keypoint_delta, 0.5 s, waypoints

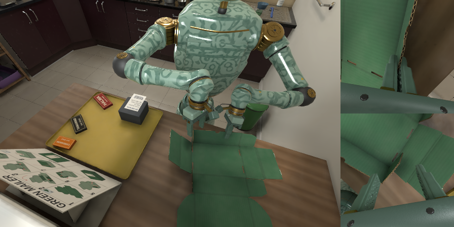R 114 540 367, 6 98 -19, -74 -8 -67, 60. L 282 652 406, -15 89 -42, 7 44 90, 3. Base. Camera 702, 1 77 64, 100 -2 0

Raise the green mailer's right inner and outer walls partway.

R492519548464509492541477450 L499500500502502504502498496 B500500500
